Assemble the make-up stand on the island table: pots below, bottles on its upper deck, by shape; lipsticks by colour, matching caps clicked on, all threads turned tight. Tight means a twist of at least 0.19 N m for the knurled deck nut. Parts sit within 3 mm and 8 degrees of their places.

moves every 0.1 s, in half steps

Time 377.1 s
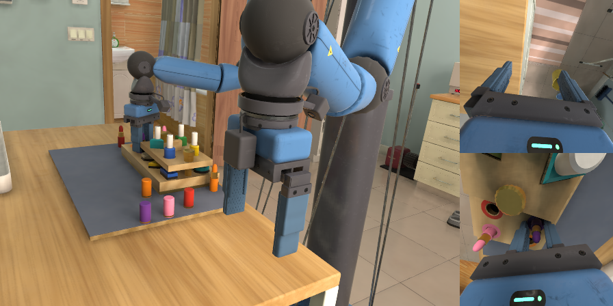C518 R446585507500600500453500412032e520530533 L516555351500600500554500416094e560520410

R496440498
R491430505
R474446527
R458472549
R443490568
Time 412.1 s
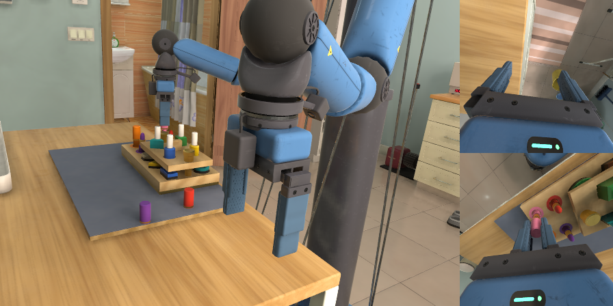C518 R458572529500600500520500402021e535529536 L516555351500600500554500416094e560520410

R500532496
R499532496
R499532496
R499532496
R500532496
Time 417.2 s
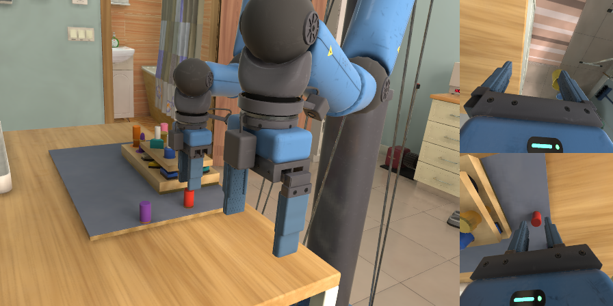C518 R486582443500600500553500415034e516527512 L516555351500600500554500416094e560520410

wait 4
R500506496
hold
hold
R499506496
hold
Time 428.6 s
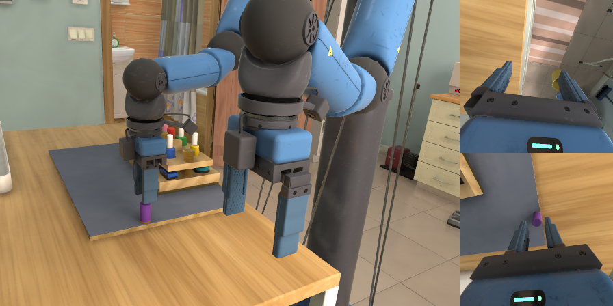C518 R467582423500600501553501415034e502514488 L516555351500600500554500416094e560520410

hold
hold
hold
hold
R497508494
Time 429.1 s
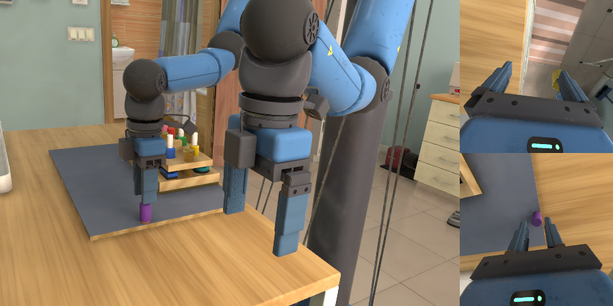C518 R466582423500600500553500415034e502514489 L516555351500600500554500416094e560520410

R497510494
hold
hold
R497524494
R499540494
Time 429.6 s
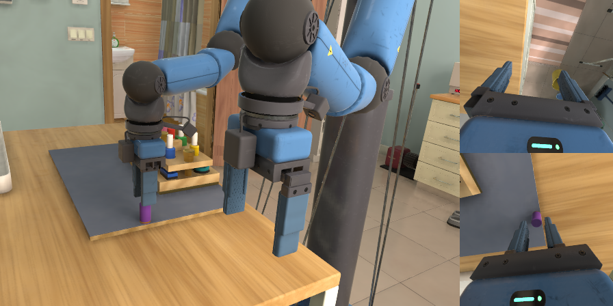C518 R466584423500600500553500415034e502514488 L516555351500600500554500416094e560520410

R499542494
R497536492
R495528491
R497518494
R497512494
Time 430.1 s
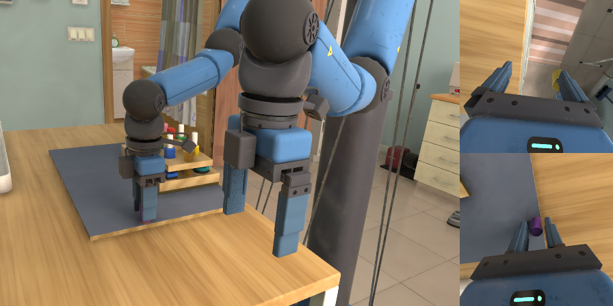C518 R466591423500600500553500415034e501513487 L516555351500600500554500416094e560520410

hold
hold
R499506494500498500479
hold
R497508494500500500500
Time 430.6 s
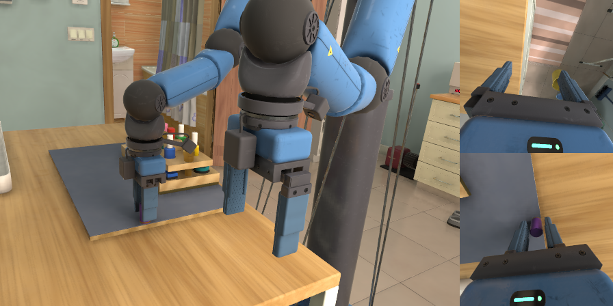C518 R466591423500600500554500416034e501513487 L516555351500600500554500416094e560520410

hold
hold
hold
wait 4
R499506494
hold
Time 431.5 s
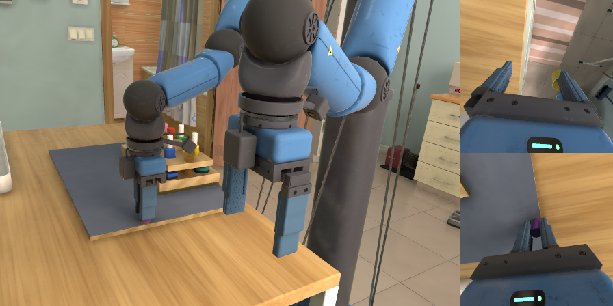C518 R466591423500600500553500415021e501513487 L516555351500600500554500416094e560520410

hold
R497506494
hold
R497504496
R496490503
R492472515
R487454537
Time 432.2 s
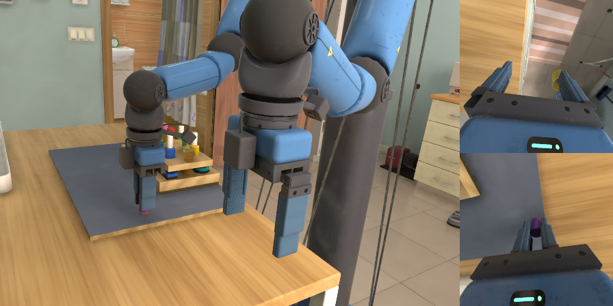C518 R465586426500600500553500415021e502515490 L516555351500600500554500416094e560520410

R483442558
R481440568
R481442570
R481444572
R481448574
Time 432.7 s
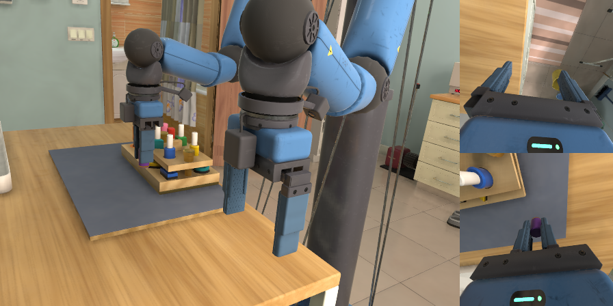C518 R461568446500600499553499415021e506523505 L516555351500600500554500416094e560520410

R478466580
R477482588
R476494592
R474502594
R474506594
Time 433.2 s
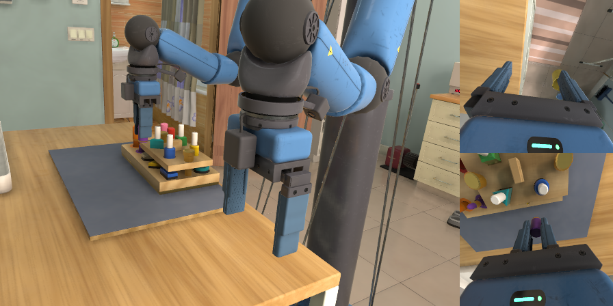C518 R454564472500600499553499415021e510527519 L516555351500600500554500416094e560520410

R476504592
R476504592500500502500
R476504592
R476508592
R477512586
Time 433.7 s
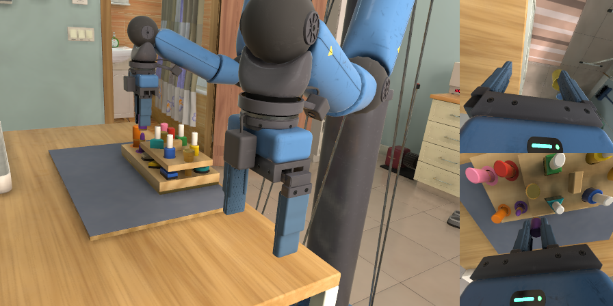C518 R448565498499600498553499415021e516529530 L516555351500600500554500416094e560520410

R482520564502502498500
R487528541
R492520517
R496508501502500500500
hold
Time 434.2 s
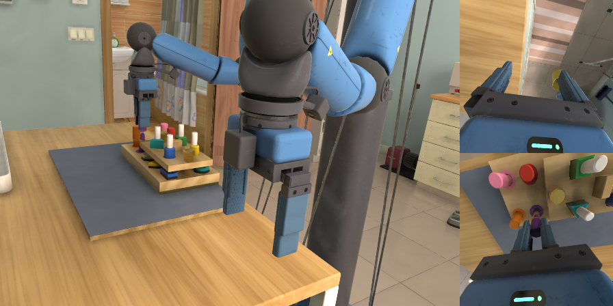C518 R446568507500600500553500415021e518530532 L516555351500600500554500416094e560520410

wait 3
R499502496
hold
hold
R499512496
R498522498
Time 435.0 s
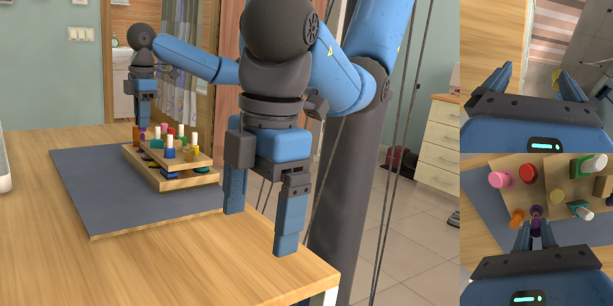C518 R446569507500600500553500415021e518530532 L516555351500600500554500416094e560520410

R500528498
R500532496
R499534496
R499534496
R500532496
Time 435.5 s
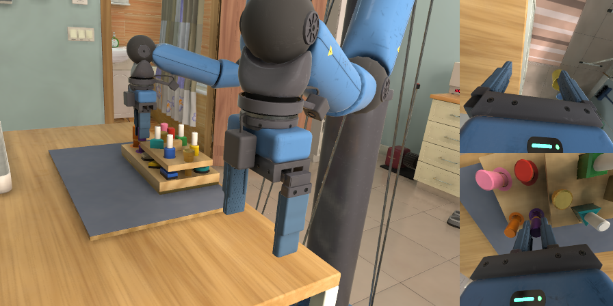C518 R446577507500600500553500415021e519530532 L516555351500600500554500416094e560520410

R500532498
R498530498
R498538498
R498540498
R500538498
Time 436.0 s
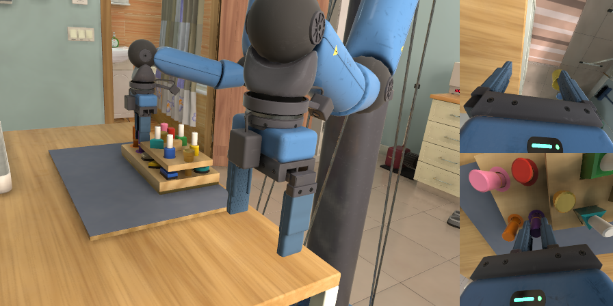C518 R446579507499600499553500415021e519530532 L517555351499600500554500416094e560520410

R500526498
R500512498
R500500498
R500488496
R500486496
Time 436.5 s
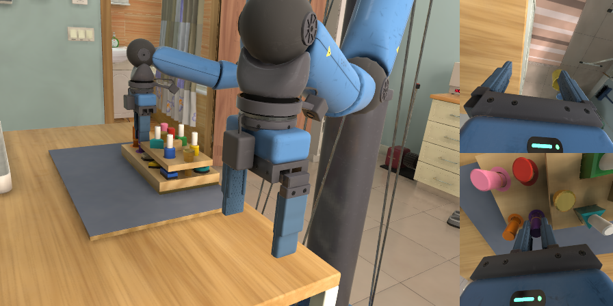C518 R446578507500600500553499415021e520530532 L515555351500600500554500416094e560520410

hold
hold
hold
hold
hold
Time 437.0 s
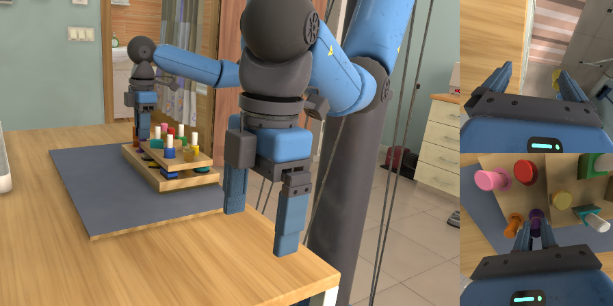C518 R446577507500600500553500415021e520530532 L516555351500600500554500416094e560520410

R498508498
R500512498
R500514496
R500514496502500500510
R498508498502498500509
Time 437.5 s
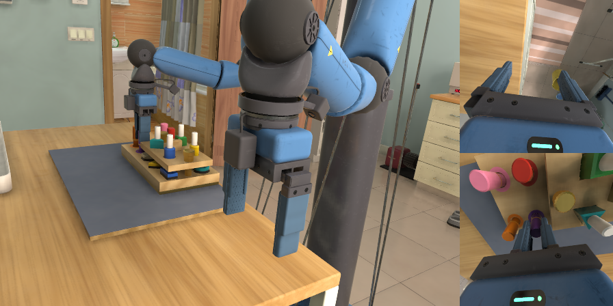C518 R446579507500600500553500415021e520530533 L516555351500600500554500416094e560520410

hold
hold
hold
R499504496
hold
